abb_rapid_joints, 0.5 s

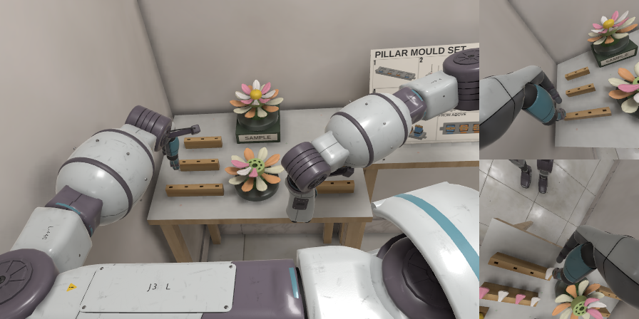R joints 91 7 -99 110 55 -87 -49, 519 170 74, 75 -23 -62, -52 37 -77, 6, tips 21 39 153, 24 77 155, 9 55 93. L joints 108 78 -104 106 -115 47 -141, 683 480 170, 0 0 -100, -100 0 0, 5, tips 21 -40 153, 24 -76 155, 8 -55 93. Torso joints 526. Base. Camera -100 410 928, 68 -10 -72, -25 -96 -11
T_ROB_R: MoveAbsJ [90.9,7.1,-99.5,109.6,55.0,-87.0,-49.0], vmax, fine, tool0;
T_ROB_R: g_MoveTo 5.7;
T_ROB_R: Set_thumb [21.4,39.5,153.1];
T_ROB_R: Set_index [23.6,76.5,155.0];
T_ROB_R: Set_middle [8.9,54.6,93.1];
T_ROB_L: MoveAbsJ [108.4,78.3,-104.2,106.0,-115.3,46.9,-141.3], vmax, fine, tool0;
T_ROB_L: g_MoveTo 5.4;
T_ROB_L: Set_thumb [21.2,-39.5,153.1];
T_ROB_L: Set_index [23.6,-76.2,154.8];
T_ROB_L: Set_middle [8.3,-54.6,93.1];
Set_torso [525.7];
Set_base [0.0,0.0,0.0];

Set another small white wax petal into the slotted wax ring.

T_ROB_R: MoveAbsJ [90.5,7.8,-99.9,107.8,54.5,-85.3,-50.8], vmax, fine, tool0;
T_ROB_R: g_MoveTo 5.8;
T_ROB_R: Set_thumb [21.4,39.1,153.1];
T_ROB_R: Set_index [23.4,77.1,154.7];
T_ROB_R: Set_middle [8.9,54.5,92.7];
T_ROB_L: g_MoveTo 4.9;
T_ROB_L: Set_thumb [21.1,-39.6,153.1];
T_ROB_L: Set_index [24.2,-75.4,154.9];
T_ROB_L: Set_middle [8.0,-53.8,92.5];
Set_base [0.1,0.0,0.0];
